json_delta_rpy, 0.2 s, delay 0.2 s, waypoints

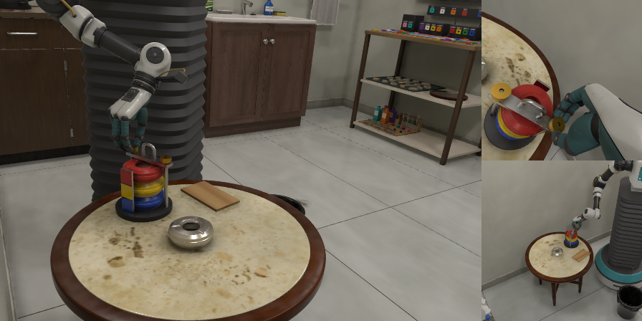R 138 -474 656, 1 0 -100, -36 -93 -1, 18, tips 13 30 124, 25 63 125, 7 63 125, -10 40 59, -21 39 54. Base. Camera 582 -1372 1030, -17 91 -38, 98 21 6

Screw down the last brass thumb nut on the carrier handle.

{"arm": {"position": {"x": -1.4, "y": 0.2, "z": 0.3}, "rotation": {"roll": -0.2, "pitch": 0.4, "yaw": -29.5}, "grip": 0.04, "thumb": {"thumb_x": 4.4, "thumb_y": 16.3, "thumb_z": -4.8}, "index": {"index_x": -1.7, "index_y": -8.3, "index_z": -2.6}, "middle": {"middle_x": -0.3, "middle_y": -5.9, "middle_z": -2.2}, "ring": {"ring_x": -0.1, "ring_y": 0.6, "ring_z": -1.7}, "little": {"little_x": 0.2, "little_y": -0.1, "little_z": -0.6}}, "base": {"forward": 0.0, "left": 0.2, "turn_left": 0.0}}
